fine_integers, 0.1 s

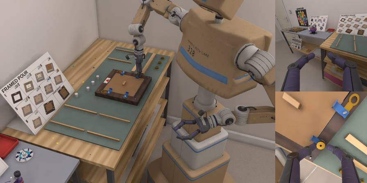R 162 -480 871, 0 0 -100, -30 -95 0, 28, tips 0 -22 145, 0 22 146. L 330 179 969, 91 -33 -27, -34 -94 0, 34, tips 0 25 146, 0 -25 146. Base. Camera 968 905 1937, -40 -69 -61, -87 50 1
16222,-47967,87089,-31047,4785,47,2782,0,-2218,14537,0,2224,14638,33039,17884,96935,23126,-4037,17577,3376,0,2508,14556,0,-2528,14619,0,0,0

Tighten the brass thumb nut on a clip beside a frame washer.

16287,-47934,86330,-31433,1104,-55,2802,0,-2241,14544,0,2177,14626,33040,17896,96937,23120,-4024,17573,3425,0,2509,14555,0,-2527,14622,6,3,0
